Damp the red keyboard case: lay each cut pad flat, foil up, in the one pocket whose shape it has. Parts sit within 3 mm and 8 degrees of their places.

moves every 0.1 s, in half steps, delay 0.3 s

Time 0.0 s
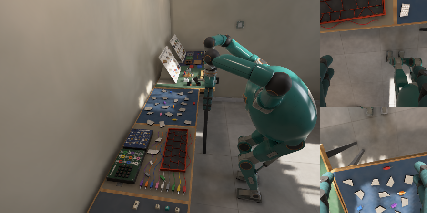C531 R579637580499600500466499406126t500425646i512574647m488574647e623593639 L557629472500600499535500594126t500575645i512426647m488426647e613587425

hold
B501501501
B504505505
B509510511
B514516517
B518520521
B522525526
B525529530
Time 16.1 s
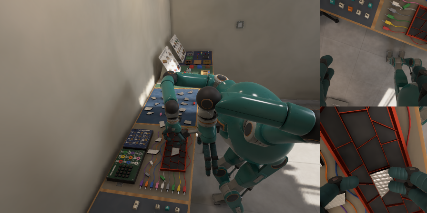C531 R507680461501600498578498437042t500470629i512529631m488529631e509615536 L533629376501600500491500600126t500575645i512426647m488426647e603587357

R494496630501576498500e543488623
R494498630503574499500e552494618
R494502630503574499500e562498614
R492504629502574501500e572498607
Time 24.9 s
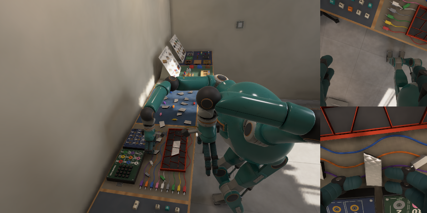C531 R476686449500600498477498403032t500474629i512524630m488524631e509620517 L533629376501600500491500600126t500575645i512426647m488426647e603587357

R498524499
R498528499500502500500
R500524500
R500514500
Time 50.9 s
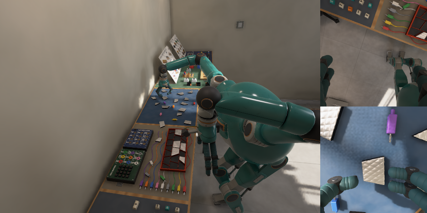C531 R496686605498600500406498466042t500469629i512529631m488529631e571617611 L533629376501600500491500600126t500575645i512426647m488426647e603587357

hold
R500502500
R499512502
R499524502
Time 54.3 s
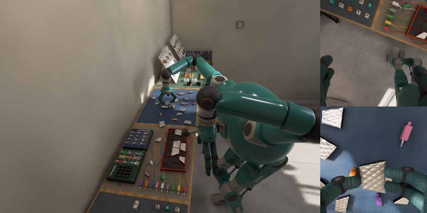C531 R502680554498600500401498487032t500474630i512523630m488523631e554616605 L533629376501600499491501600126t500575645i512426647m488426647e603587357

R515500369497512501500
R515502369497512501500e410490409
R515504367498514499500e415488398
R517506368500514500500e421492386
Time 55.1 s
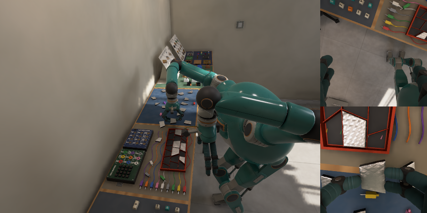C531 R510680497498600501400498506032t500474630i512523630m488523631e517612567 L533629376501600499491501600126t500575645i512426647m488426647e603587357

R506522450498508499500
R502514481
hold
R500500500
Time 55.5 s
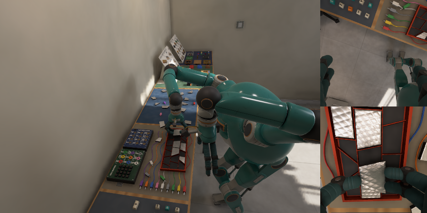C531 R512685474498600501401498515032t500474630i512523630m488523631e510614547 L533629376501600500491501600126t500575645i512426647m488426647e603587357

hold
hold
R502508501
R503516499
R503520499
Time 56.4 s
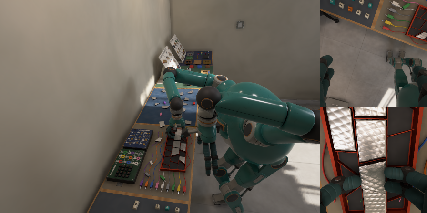C531 R513689473498600500401498516032t500474630i512523630m488523631e509617546 L533629376501600500491500600126t500575645i512426647m488426647e603587357

Rt500497500i500503500m500503500
Rt500498500i500503500m500504500
hold
hold
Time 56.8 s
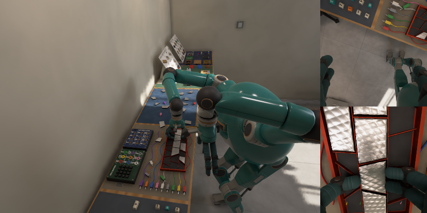C531 R513690473498600500401498516035t500472630i512525631m488525631e509617546 L533629376501600500491500600126t500575645i512426647m488426647e603587357

Rt500501500i500501500
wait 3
R498484506500498500500
R495466517500494500500
R483458556500486500500
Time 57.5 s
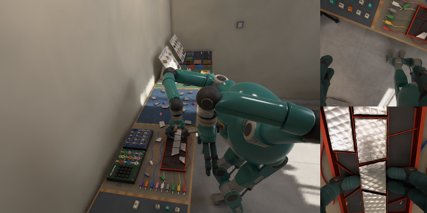C531 R513690473498600500401498516038t500472630i512527631m488527631e509617546 L533629376501600500491500600126t500575645i512426647m488426647e603587357

R472460595500480500500t500503500i500497500m500497500e532482598
R466470616500478500500t500502499i500498499m500498499e543486612
R466480620500480500500t500502500i500498500m500497500e551494609
R465490622503482499500t500501499m500499499
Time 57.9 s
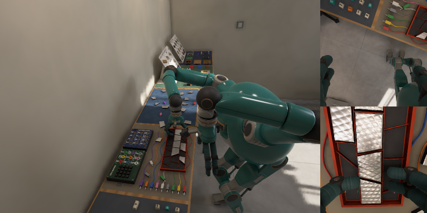C531 R510683481498600500400498509038t500472630i512527631m488527631e513614559 L533629376501600500491500600126t500575645i512426647m488426647e603587357

R463492621503482499500t500501500m500499500
R463494621500482500500i500499500m500499500
R463494621500484500500t500499500i500499500m500500501
R464498624502484501500t500500501
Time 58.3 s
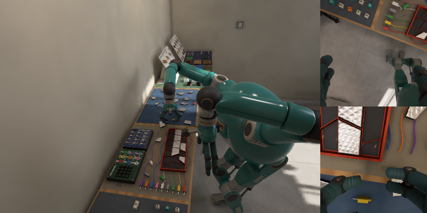C531 R503679507498600500400498494033t500474629i512525631m488525630e525614582 L533629376500600500491500600126t500575645i512426647m488426647e603587357

R465500622502484501500
R463500621502484501500e561500546
R463500621500484500500
R463502621500484500500
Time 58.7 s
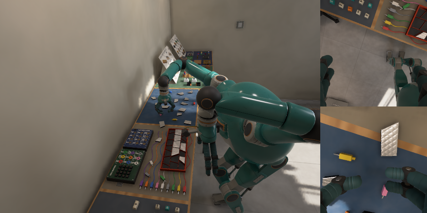C531 R495678533498600499402498482033t500474630i512524631m488525631e540616597 L533629376501600500491500600126t500575645i512426647m488426647e603587357

R465504622503484499500t500500499
R465504622502484501500
R466506620502484501500m500499499
R466510620502484501500
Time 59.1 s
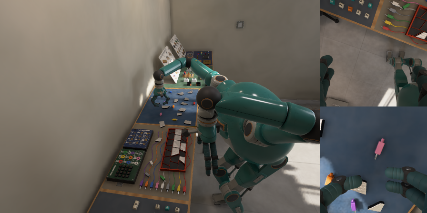C531 R487679560498600498404498471033t500475630i512524630m488525631e550617604 L533629376501600500491500600126t500575645i512426647m488426647e603587357

R467512618500482500500
R469516617500480500500
R472522612502480501500e485506494
R476526581502486501500
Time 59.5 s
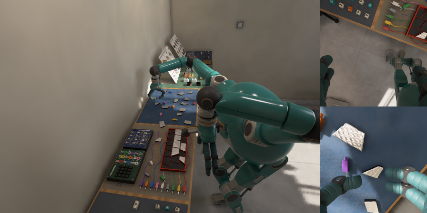C531 R479680586498600499408498460032t500475629i512524630m488524630e553619605 L533629376501600500491500600126t500575645i512426647m488426647e603587357

R478524545502492501500
R488518519502494501500
hold
hold
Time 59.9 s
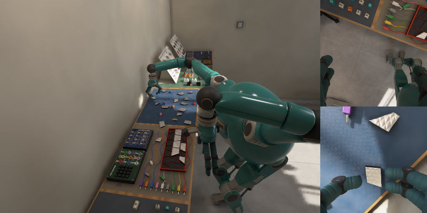C531 R474685606499600498413498450032t500475629i512524630m488524630e548621604 L533629376501600500491500600126t500575645i512426647m488426647e603587357

hold
R498512499500502500500
R498524499500504500500
R498528499
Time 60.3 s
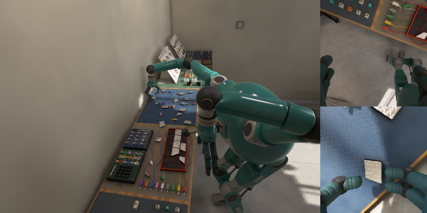C531 R473686608498600499414498448032t500475629i512524630m488524630e548621604 L533629376501600500491500600126t500575645i512426647m488426647e603587357

R500524500
R500514500
hold
hold
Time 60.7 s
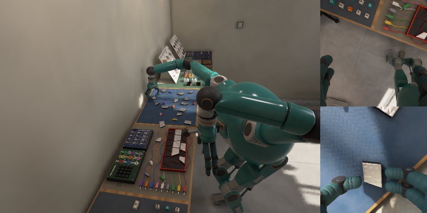C531 R472691608498600499414498450032t500475629i512524630m488524630e547622604 L533629376501600500491500600126t500575645i512426647m488426647e603587357

Rt500504500i500496500m500496500
Rt500508500i500493500m500493500
Rt500502500i500499500m500499500
Rt500501500i500498500m500498500
Rt500499499
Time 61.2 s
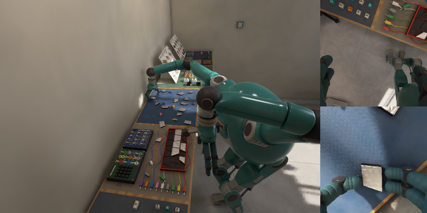C531 R472692608498600499414498450029t500476629i512522631m488522630e547623604 L533629376501600500491500600126t500575645i512426647m488426647e603587357

Rt500501499i500497499m500497499
Rt500502499i500497499m500497499
Ri500497499
Rt500503499
hold
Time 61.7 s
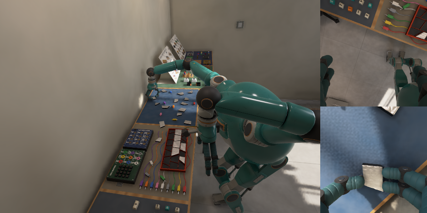C531 R472692608498600499414498450024t500478629i512519630m488519630e547623604 L533629376501600500491500600126t500575645i512426647m488426647e603587357

Rm500497500
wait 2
R502484494500502500500
R506468481500506500500
R516460442500512500500
R525462400500518500500
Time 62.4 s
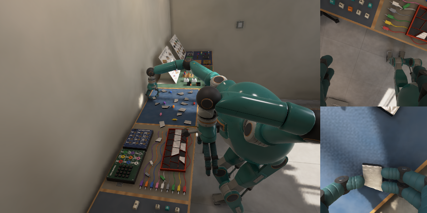C531 R472692608498600499413498450023t500478629i512519630m488519631e548622604 L533629376501600500491500600126t500575645i512426647m488426647e603587357

R530468380500520500500
R531478376500518500500
R532486374500516500500
R532490374498514499500e485490489
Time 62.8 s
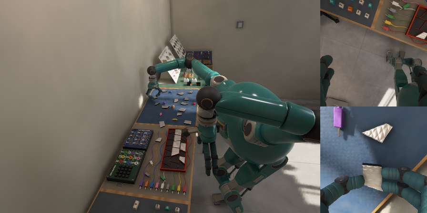C531 R476684592498600499409498459023t500478629i512519630m488519631e551619605 L533629376501600500491500600126t500575645i512426647m488426647e603587357

R532492374498514499500e473488482
R533492373498514499500e465488476
R535496373498514499500
R532498374498514499500
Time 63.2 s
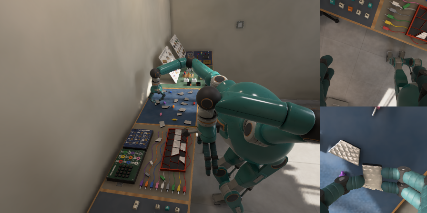C531 R484681566498600500405498469023t500478629i512519630m488519631e548617603 L533629376501600500491501600126t500575645i512426647m488426647e603587357

R532498374500514500500
R533498373500512500500
R533498373498512499500e434490435
R532498374498514499500e435488424
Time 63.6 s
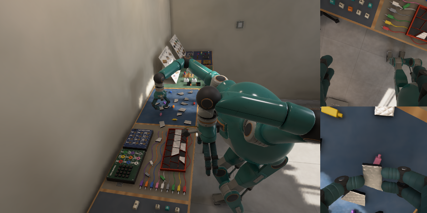C531 R491680538498600500402498479023t500478629i512519630m488519631e537616595 L533629376501600499491501600126t500575645i512426647m488426647e603587357

R532500374498514499500e436492416
R532502374498512499500e438494402
R532500374498512499500e445492396
R532502374500512500500e450496387
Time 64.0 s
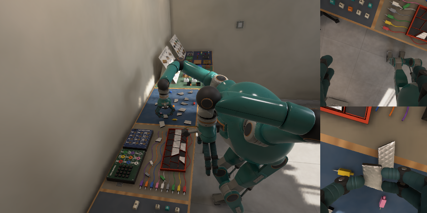C531 R498679511498600500401498488023t500478629i512519630m488519631e523614578 L533629376501600499491501600126t500575645i512426647m488426647e603587357

R533504373499514502500e461492383
R535506373497514501500t500504498i500497500m500497498
R534506375498514499500
R532508374498514499500
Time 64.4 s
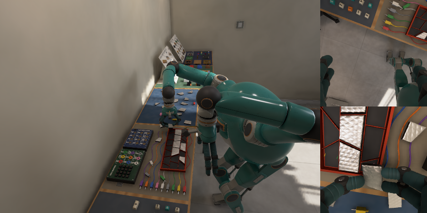C531 R505680484498600501400498497023t500478629i512519630m488519631e512613554 L533629376501600499491501600126t500575645i512426647m488426647e603587357

R532512374500514500500e501504372
R532516381499514502500e510506380
R524520414497512501500e510512415
R514522452498508499500
